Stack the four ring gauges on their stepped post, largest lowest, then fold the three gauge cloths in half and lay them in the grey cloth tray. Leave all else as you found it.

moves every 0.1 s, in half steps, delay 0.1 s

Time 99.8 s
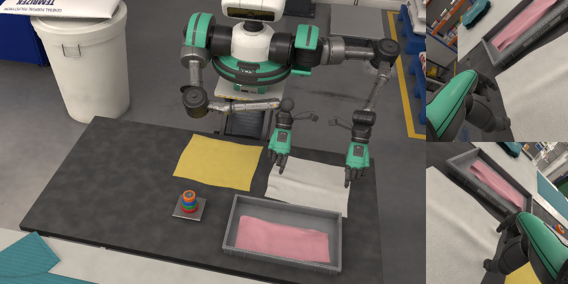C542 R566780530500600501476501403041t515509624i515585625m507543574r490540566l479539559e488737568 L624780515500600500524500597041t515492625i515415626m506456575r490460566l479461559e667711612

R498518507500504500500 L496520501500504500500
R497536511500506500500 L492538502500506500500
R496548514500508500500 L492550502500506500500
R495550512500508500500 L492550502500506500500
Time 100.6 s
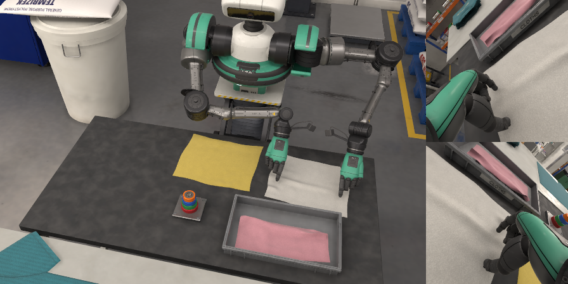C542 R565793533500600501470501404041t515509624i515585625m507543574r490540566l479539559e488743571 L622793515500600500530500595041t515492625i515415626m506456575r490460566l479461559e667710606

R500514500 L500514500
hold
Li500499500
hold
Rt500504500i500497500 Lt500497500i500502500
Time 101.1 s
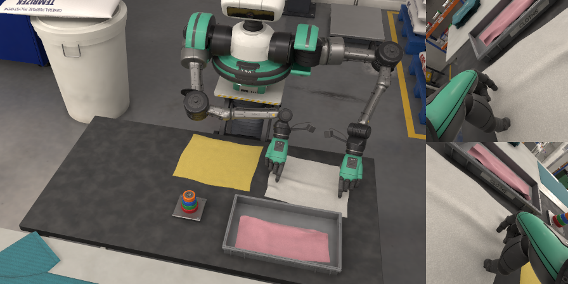C542 R565794533501600501470501404041t515509624i515585625m507543574r490540566l479539559e488744572 L622795515500600500530500595041t514492624i515415625m506456575r490460566l479461559e667710605

R502510499t500507500i500495500 L502510501502500501500t501495500i501505500
Rt500506500e501496498 L500510500
Rt501505500i501494500
Rt501500500 Lt501500500i501505500
L501508502
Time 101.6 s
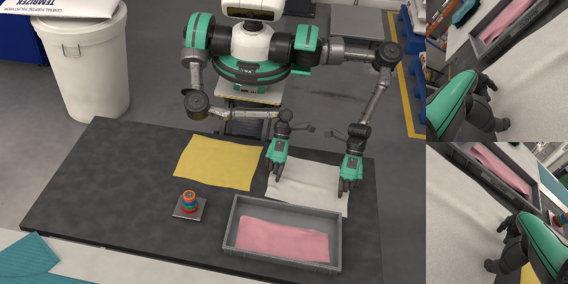C542 R565794533501600501470501405040t514509624i514585625m507543574r490540566l479539559e488743571 L622795515500600501530499595041t514492624i514416625m506456575r490460566l479461559e667710605

Rt501504500i501496500 Li501506500
Rt501512500i501489500m500500498r500500498l500500499
Rt502520499i502482499m500500497r500500497l501500497
R500508500t502522498i502480498m500500497
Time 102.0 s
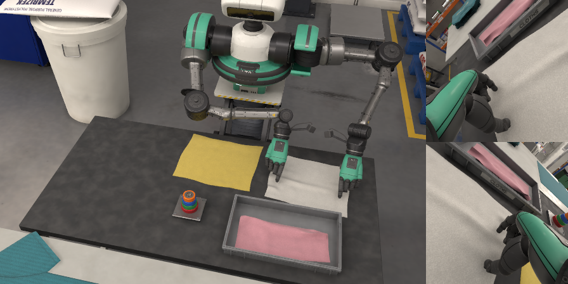C542 R565794533500600501470501405040t514508624i514584625m507543574r490540565l479539559e488743571 L622795515500600500530500595042t514493624i514417625m506456575r490460566l479461559e667710605

Rt502521497i502482497m500500497r500500497l501501497 Lt501493500i501507500m500500499r500500499
Rt502522496i501488497m500500497r500500497 Lt501486500i501514499m500500497r500500497l500500498
Rt503520496i501491498m500500497l500500498 Lt502479499i502521498l501500497
Rt502516497i501493499m500500497r500500497l500500498 Lt502479498i502520497m500500497r500500497
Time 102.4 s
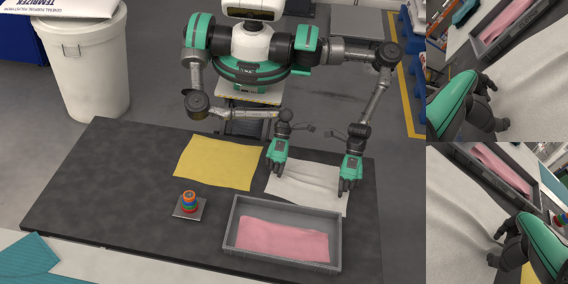C542 R565794534501600501471502404015t514523623i517562622m507543569r491540561l479540555e488743571 L622795516500600500530500595039t514491624i515419625m506456573r490459565l479461559e667710605

Rt502513498i501494499m500500497l500500498 Lt502479497i502515497m500500497r500500497l501499497
R498504494500500500500t501510498i500494499m500500497r499501497l500501498 Lt502478496i501509498m500500497
Rt501509498i500495499m500500497l500501498 Lt503480497i501507499m500500497r500500497l500500498
Rt501509498i501494499m500501498 Lt502483497i500506499m500500497l500500498
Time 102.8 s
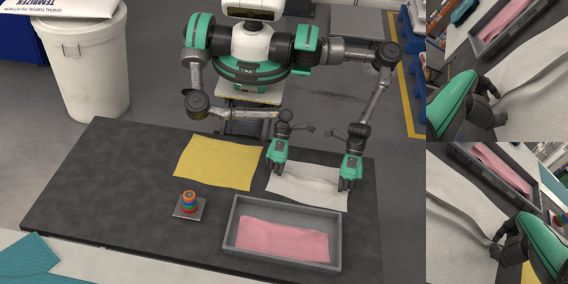C542 R565795534501600501471501404000t516536621i517555621m507543565r490540558l479540553e488743571 L622795516500600502530498595015t514479623i517441622m506456569r491460561l479460555e667710605

R499504496t501510498i501494499r500501499l500501499 Lt502483497i500506499m500500497r499500497l500500498
Rt501511497i501493498m500501499 Lt501486497i500506499m500500497l500499498
Rt501512496i501492497m500501499r500502499 Lt501489498i501506499m500500497r500499498
Rt501512496i501491497 Lt501490498i501506499m500499498l500499499
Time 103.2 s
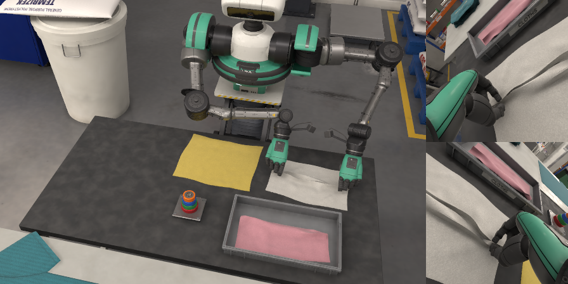C542 R565794534501600501471501404000t516538622i517553622m507544563r490541556l478542551e488743571 L622795516500600501530499595000t516465621i517447621m507456565r490460558l479460553e667710605

Lt501489497i501507498r500499499l500499499
Rt501513496 Lt501488497i501508498r499499499
Ri501491497 Li501509497
Lt501487496r500498499
Rt502514495i502490496 Lt501486495i502510496
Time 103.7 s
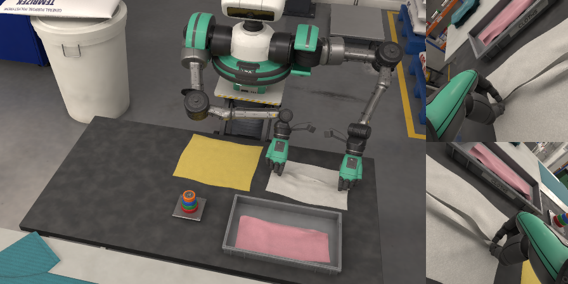C542 R565794533501600501471501404000t515538623i517553623m507545562r490543556l478542551e488743571 L621795516500600501530499595000t516464623i517449623m507455563r490457556l478458551e667710605

Rt501512496i501492497 L502504499t501488496i501509497
R498492499t501509497i501494498 L502492499t501491497i501506498
R498476499t501507498i500496499 L502476499t501493498i501504499
R499454498t501506499i500497500 L502454499t500494499i500503500
R500442500t501504499i500498499 L500440500t500495499i500502500
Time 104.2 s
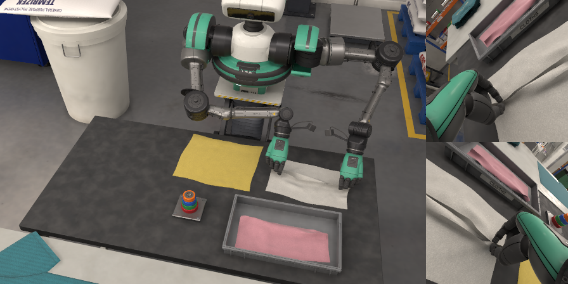C542 R565792533501600501470501404000t515538623i517554623m507545562r490543556l478542551e488743571 L622793516500600501530499595000t516464623i517449623m507455563r490457556l478459551e667710606

R499442502 L499440502
R498452501i500497499m500500501 L499450502e499506517
R500472500t500503500i500498500r500500501 L500470500t500496499m500500501r500501501
Rm500500502l500500501 Li500502499l501500501
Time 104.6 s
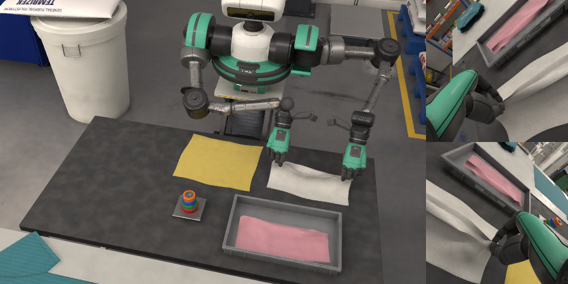C542 R565781533501600501471501404000t515539623i516555624m507545563r490543556l478542551e488739569 L622781516500600501530499595000t515464623i517448624m507455563r490457556l478459551e667710611

Lm500500502r500501501
Rr500500501l501499501 Li500502500r500500501
Rm500499501 Lt500497500i500502500
Rr500499501 Lr500500501l500501501
Rl500500501 Lt500496499m500500501
Li501504499
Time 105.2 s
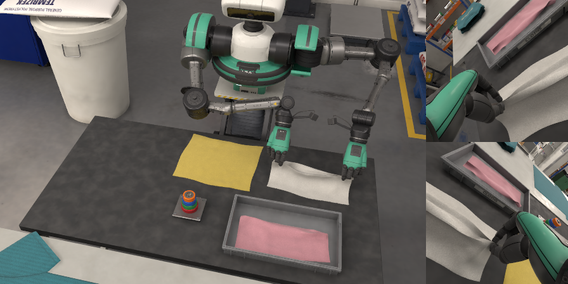C542 R565780533501600501471501404000t515539624i516555624m507544565r490542558l479541552e488739569 L622780516500600501530499595000t515463624i517447625m507455565r490458558l479459553e667710611

R500492500m500500501e500486494 L500492500
R500472500e500468485 L500472500
R498446501e500446479 L500446500
R498422501501500502500e498422473 L501422502
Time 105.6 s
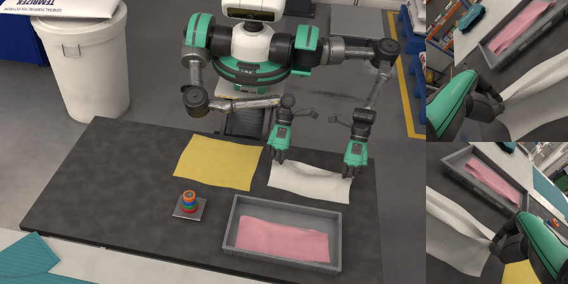C542 R565776533501600501470501404000t515539624i516555624m507544566r490542558l478541553e488736567 L622776516500600501530499595000t515463624i517448625m507455566r490458558l478460553e667710612

R496408495e498400471 L497406497
R491408482499500502500e491390478 L491406484498500499500
R481420462494500502500e483390486 L483418463494500500500
R468448432490498503500e474418495 L471446438490498503500
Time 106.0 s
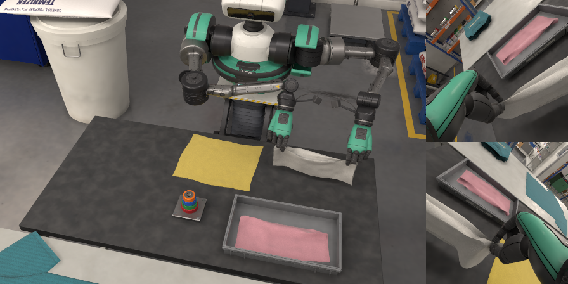C542 R564757531500600500471500404000t515539624i516555624m507544566r490542558l478541553e487717562 L621757513500600499530501596000t515463624i517448625m507455566r490458558l478460553e667710613

R460476412487498504500e471458500 L461474418487498504500
R457490402485498504500e471484502 L456490407485496504500
R454498401485496504500e473494502 L456498407485496504500
R454500401485496504500e475498501 L455500409483496505500
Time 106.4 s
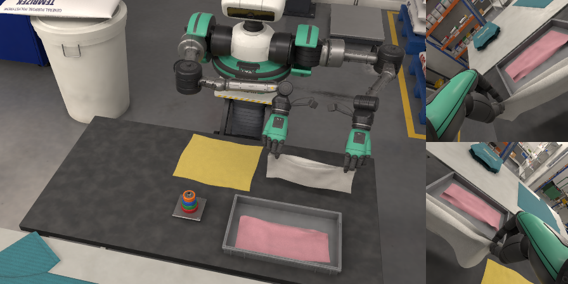C542 R556752512497599490472490405000t515539624i516555624m507544566r490542558l478541553e482705562 L613752496497600491527510596000t515463624i517448625m507455566r490458558l478460553e666709598

R454500401482496503500e482500501 L455500409483498505500
R454500401482498503500e486502502 L456500407483498505500
R456500400482498503500e492504502 L456500407482496503500
R457504402483496505500e498508501 L457504408482496503500
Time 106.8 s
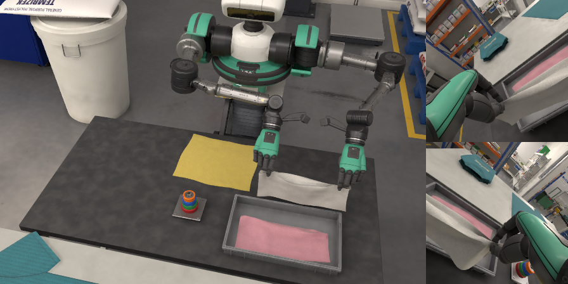C542 R546752491495598479474479406000t515539624i516555624m507544566r490542558l478541553e478705562 L603752476494598480525521594000t515463624i517448625m507455566r490458558l478460553e662707581

R457502402483496505500e502508499 L456500407483496505500
R456502400482496503500e506518498 L456500407483498505500
R456502400482496503500e512532499 L457502408482498503500
R457504402482496503500 L457504408480496504500
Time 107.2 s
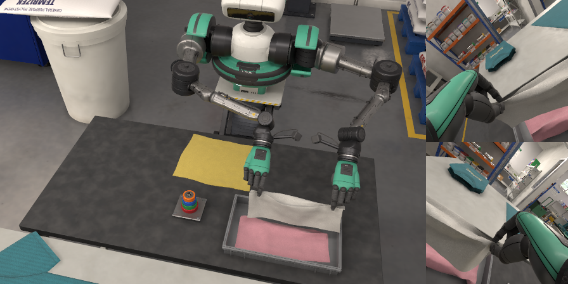C542 R538752473492595470477469408000t515539624i516555624m507544566r490542558l478541553e479707562 L595752459492595470523531592000t515463624i517448625m507455566r490458558l478460553e653706565

R463516415482498503500e529538500 L462516419483496505500
R476544447e524548503 L475546449488498503500
R491570484 L491568484
R503572516500498500500 L504572513500498500500
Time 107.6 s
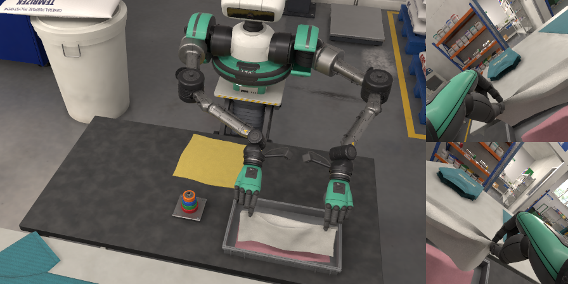C542 R529758455491591461479460411000t515539624i516555624m507544566r490542558l478541553e484714562 L587758442490591460520541589000t515463624i517448625m507455566r490458558l478460553e643709554

R508560535502498499500 L510560533504498499500
R509552545506500498500 L511552545506500498500
R510550549508500498500e482538509 L512548549508500498500
R510546549508500498500 L512548549508500498500
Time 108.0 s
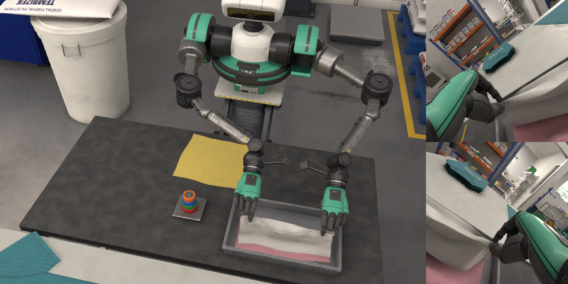C542 R531770462492592463480462410000t515539624i516555624m507544566r490542558l478541553e481721563 L589771449491592463520538590000t515463624i517448625m507455566r490458558l478460553e644714556

R510548547508500498500 L510548547510500497500
R510548547510500499500 L510548547510500497500
R510548547510500499500 L512548547510500497500
R510546549510500497500 L512548549508500498500
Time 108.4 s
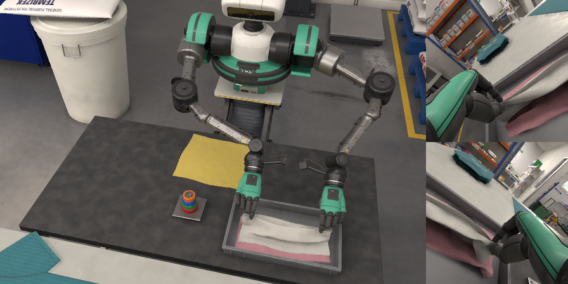C542 R533780472493595469479468408000t515539624i516555624m507544566r490542558l478541553e478728565 L591781459493595469521532592000t515463624i517448625m507455566r490458558l478460553e648715561

R510544547508500498500r500500501 L512544547508500500500i500503499r500500501l500500501
R508540541508500498500t500498500i500501500m500500502r500500502l500500502 L510540541508502500500t500501500i499498500m500501503r500500502
R507530531506500500500t500492501i499508501l500500503e497508503 L507532531506502498500t500506500i499490500m500500506r499500504l500500502
R505518517t500489501i499511501m499500507r500499506l501498505 L503518516504500499500t500509501i498487501m500500503r500502506l501501505
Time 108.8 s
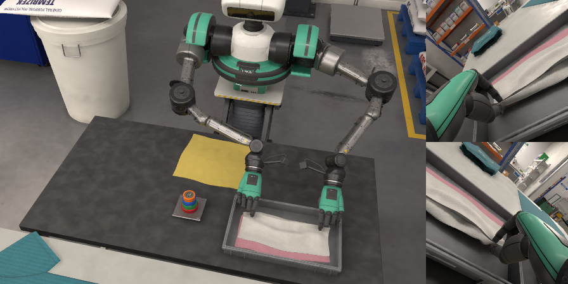C542 R535789481494596473479472406000t515538624i516555624m507544567r490542559l478541554e475733567 L593789468494596473521527594000t515463624i517447625m507456567r490458559l478460554e651717565

R501504504502500499500l501498503 Li499489501m500501504l501501505
Rm500500505r500499504l501499503 Lm500501504r500501503
hold
Rr500500501l500500501 Lr500500501
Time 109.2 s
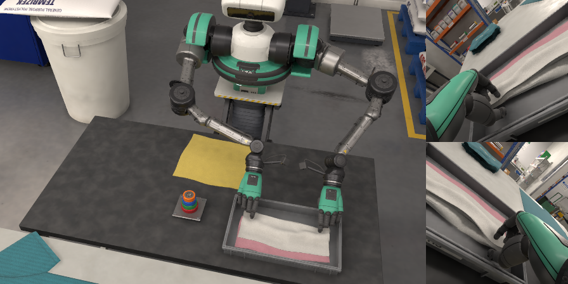C542 R535791483494597475479474406012t515528625i515566625m506544574r490540565l479539559e475733567 L593791470494597475521526594012t515472625i515434626m507457574r490460565l479461559e652717565

hold
hold
R501476502 L501476502
R501450502 L499450502
R496420501 L499420502e511468509
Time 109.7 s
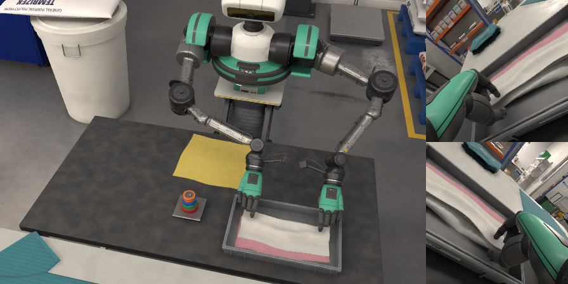C542 R536788483494597475479474406012t515528625i515566625m507544574r490540566l479539559e475732567 L594788470494597475521526594012t515473625i515434626m507457574r490460566l479461559e652717566

R489408505t500497500i500502500 L493408506t500502500i500499500
R466420525504502499500t500492500i500508500e450462500 L469418522504502499500t500507500i500493500
R440450545506502500500t500487500i499513500e425474514 L441446540506502498500t500512500i500488500
R419480557508502500500t500484500i499516500e410488528 L420474553508502498500t500516500i499484500
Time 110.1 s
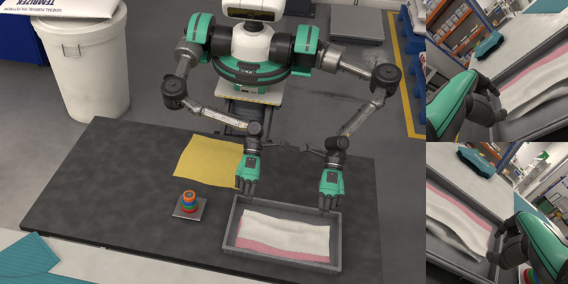C542 R533772485495597475478475406017t515524625i515569625m507544575r490540566l479539560e468726566 L591773472494597476521525594016t515475625i515432626m507457574r490460566l479461559e655711568

R412498561510502497500i500511500e406500542 L412496557508502498500i499488500
R408508562510502497500e408498550 L409508560510502497500t500507500
R410512564510500499500e412496555 L410510562510500497500
R411512566510500499500e416496562 L410508562510500497500
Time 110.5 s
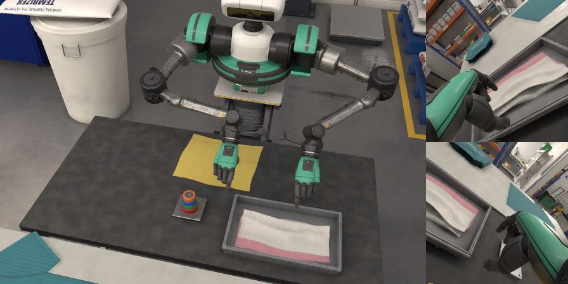C542 R513770499496598481477480405041t515509625i515585625m507544575r490540566l479539560e449724574 L571771485495598482523519595040t515491625i514415626m507457574r490460566l479461559e651711564

R411510566510502497500e420496567 L412508561508502498500
R409510566510502497500e424492574 L411506559508502498500
R409512566512502499500e429488579 L411508559508502498500
R410510564512502499500e435484586 L409506560510502497500
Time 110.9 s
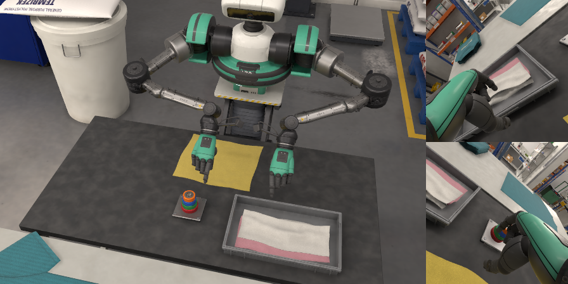C542 R495772513497599487476486404041t515508625i515585625m507544575r490540566l479539560e432723588 L553773498497599487524513596041t515491625i514415626m507457574r490460566l479461559e643713555

R410510564510502497500e441482592 L412508561510502497500
R410510564510500497500 L412508561508502498500
R411510566510500499500 L412508561508502498500
R412508563510502499500 L409506560508500498500e412510463
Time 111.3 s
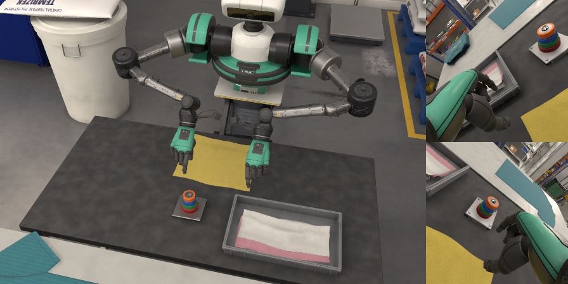C542 R478774525499600492475492403041t515508625i515585625m507544575r490540566l479539560e420719607 L536774509498600493525508597041t515491625i514415626m507457574r490460566l479461559e629715545

R412510563510502497500 L411508559510500497500e408508469
R414514561508502498500 L413512559508502498500e410512476
R421518558508500498500 L420518555506502500500e414518483
R439520547506500498500 L438520543504502501500
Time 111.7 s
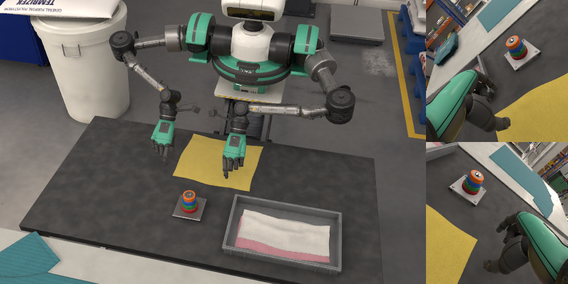C542 R458777540500600499474499403041t515508625i515585625m507544575r490540566l479539560e414714629 L515777523500600499526501597041t515491625i514415626m507457574r490460566l479461559e610718538

R457518531504500499500 L458520529504500499500
R479510514 L479510514
R493504504 L493504504
hold
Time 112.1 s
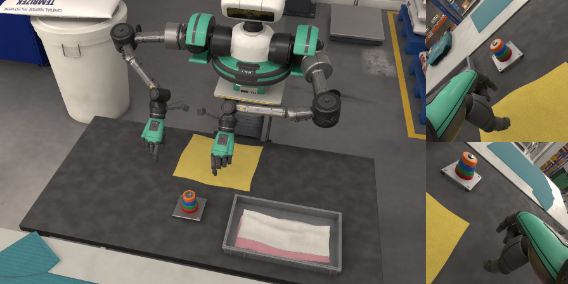C542 R450780546501600501474501403041t515508625i515585625m507544575r490540566l479539560e413711641 L508780529501600501526499597041t515491625i514415626m507457574r490460566l479461559e599721537

hold
hold
B495505500
B488514500
B479523500
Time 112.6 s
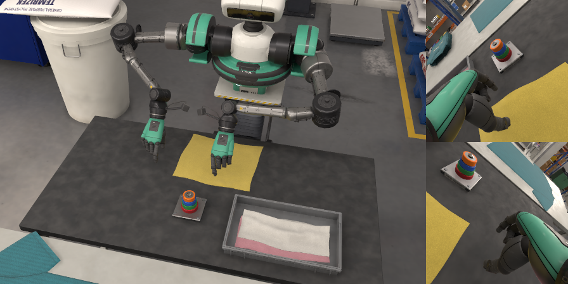C542 R450780546501600501474501403041t515508625i515585625m507544575r490540566l479539560e414711641 L508780529501600501526499597041t515491625i514415626m507457574r490460566l479461559e599721538

B473529500
B468534501
B467536500
B469534500
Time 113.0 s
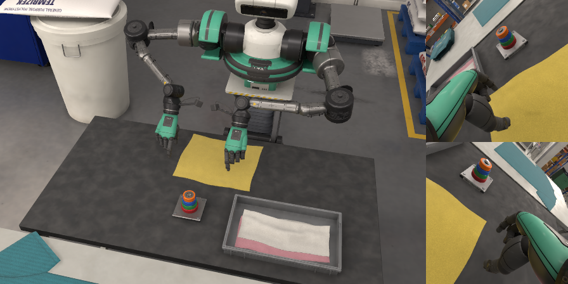C542 R465780554500600501474501403041t515508625i515585625m507544575r490540566l479539560e428711648 L522780537500600501526499597041t515491625i514415626m507457574r490460566l479461559e613721545

B473528500
B480521501
B488513500
hold
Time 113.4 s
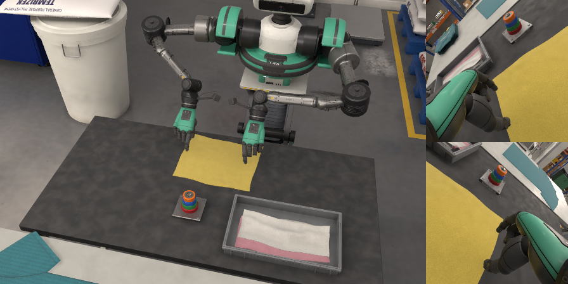C542 R478780562500600501474501403041t515508625i515585625m507544575r490540566l479539560e442711657 L536780544500600501526499597041t515491625i514415626m507457574r490460566l479461559e627721553

hold
hold
hold
hold
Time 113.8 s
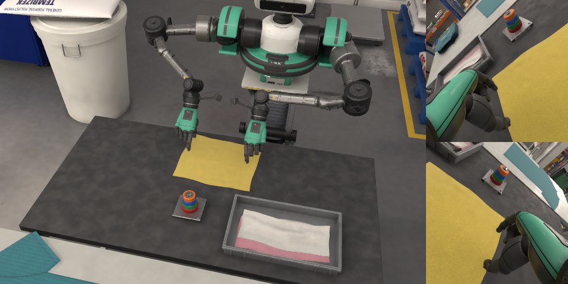C542 R480780563501600501474501403041t515508625i515585625m507544575r490540566l479539560e444711657 L537780545501600501526499597041t515491625i514415626m507457574r490460566l479461559e629721554

R504516499 L504518501
R502538493500498500500 L502540499500498500500
R500552492 L501552498
R500548494500498500500 L501550498500498500500
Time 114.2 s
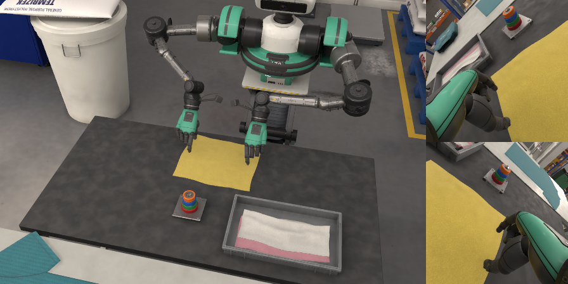C542 R481782563500600501474501403041t515508625i515585625m507544575r490540566l479539560e444712656 L538782546500600501526499597041t515491625i514415626m507457574r490460566l479461559e629723554

R503538497 L502540499
R502528499 L502528501498498501500
R501524502 L502524501e496506501
R500522500 L500522500
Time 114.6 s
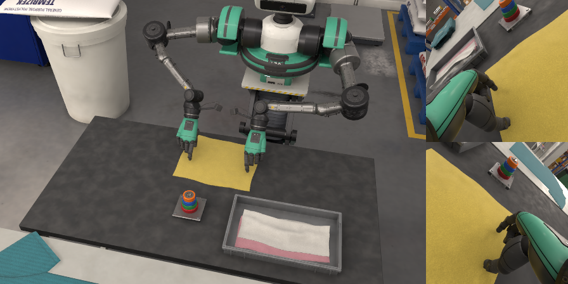C542 R481792561500600501476501403041t515508625i515585625m507544575r490540566l479539560e444715653 L539792545501600501524499597041t515491625i514415626m507457574r490460566l479461559e628727555

L499512498
R499514502 L500508500i501500500
L499508498502500499500t501493500i502507500m500500498r500500499l500500499
Lt501487499i502513499m500500497r500500497l500500497
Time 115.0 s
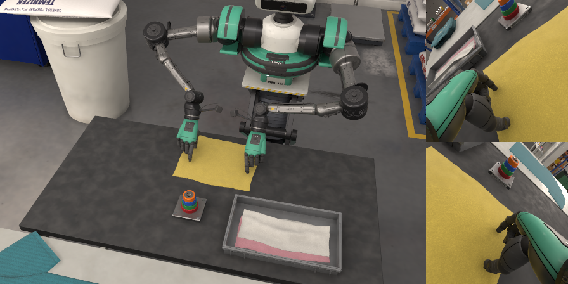C542 R481793561500600500476500403041t514508625i515585625m507544575r490540566l479539560e444716652 L539794545500600500524500597040t514491625i514415626m507457574r490460566l479461559e628728556

Rt500502500i500497500 Lt501482498i502517498m500500497
R501510502t500504500i500495500 L498508501t501481498i502519498m500500497r500500497l501500497
R501506502 L498506501t502482497i502518497m500500497r500500497
R501506502t501504500i501494500 Lt502483497i502515497m500500497r500500497l501499498
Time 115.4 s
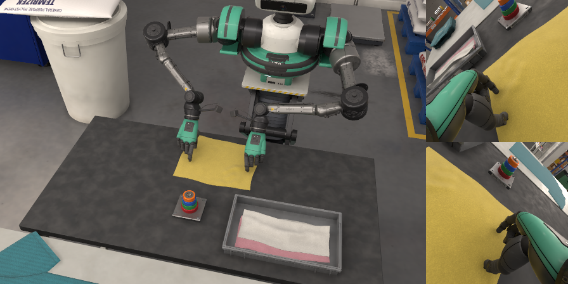C542 R481793561500600500476500403041t514508624i514584625m507544575r490540566l479539560e444716652 L538795545500600500524500597023t515480624i516428625m507457571r490460563l479461556e628728556

Rt501504500 Lt502484496i501512497m500500497r500500497l500500498
Rt501504500 Lt501487497i500508498m500500497r500500497l500500498
Ri501499500 Lt501491498i500506499m500500497l500500498
Lt500495499i500505499m500500497r500499498l500499498
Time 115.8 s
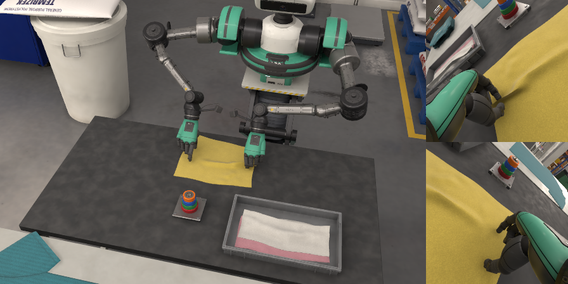C542 R481793561500600500476500403040t514509624i515584625m507544575r490540566l479539560e444716652 L538795545500600501524499597000t516464621i517443621m507457567r490460560l479460554e628728556

Rt500504500i500499500 Lt501494499i501506499m500499498
Lt501493498i501507498m500499498l500499499
Rt500504500 Lt501492498i501508498m500499499r499499499l500499499
Lt501491498
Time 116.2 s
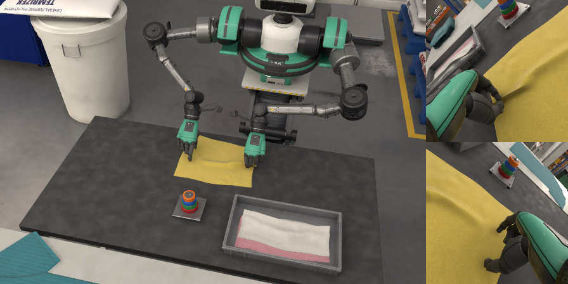C542 R481793561500600500476500403039t514510624i514585625m507544575r490540566l479539560e444716652 L538795545500600501524499597000t516461621i517446622m507456563r490459557l478459551e627728556

Ri501495501 Li502509497r499499499
Rt501511499i501488500m500500497r500500498l500500498 Lt501489497i502510497r500498499
Rt502518498i502481498r500500497l501500497
Rt501517497i502479497m500500497 Li501511496
Rt501515497i502480496m500500497r500500497l501501497 Lt500488496i501512496
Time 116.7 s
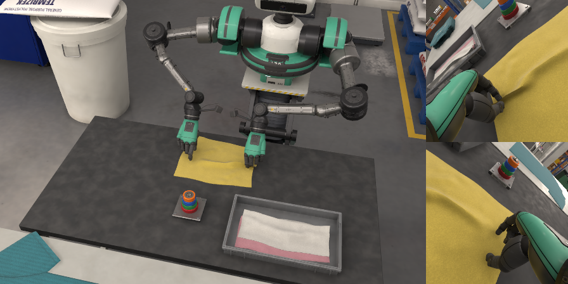C542 R481793561500600500476500403021t516523623i515574625m507544572r490540564l479539557e444716652 L538795545500600501524499597000t516460622i517446623m507455563r490457556l478458551e628728556

Rt501512498i502484497m500500497r500500497
Rt500510498i501489498m500500497r500500497l500500498 Lt501487495i502512495
Rt500508499i500493499m500500497r500500497l500500498 Lt501486495i502513495
Rt500509498i500494499m500500497l500500498
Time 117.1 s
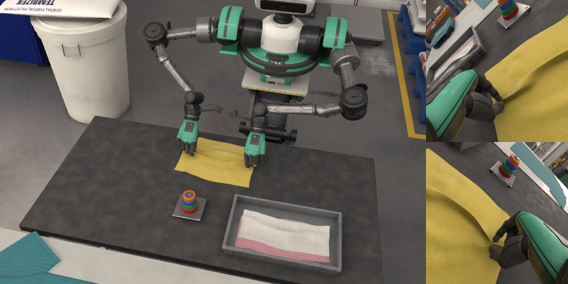C542 R481794561500600501476501403000t516537621i517556621m507544568r490540560l479540554e444716652 L538795545500600501524499597000t516461623i517447624m507455563r490457556l478458551e628728556

Rt501507499i501494499m500500497r500501497l500501498
Rt501508498i501492498m500500497 Lt501485495
Rt500508498m500501498l500501499
Rt500509497i501490497m500501498r499501499l500501499
